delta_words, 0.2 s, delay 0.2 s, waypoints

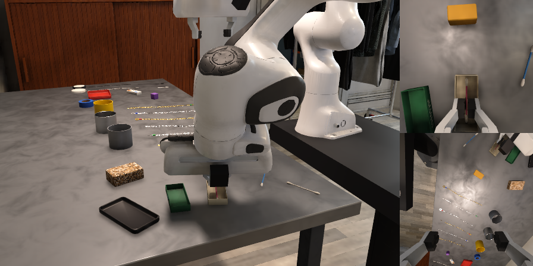R 30 72 894, 0 100 -3, -80 -2 -61, 80. L 30 335 657, -1 90 43, 100 0 3, 4. Camera 367, 0 34 94, 100 1 0

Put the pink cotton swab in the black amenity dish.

L down 6 tipaway 1 open 3
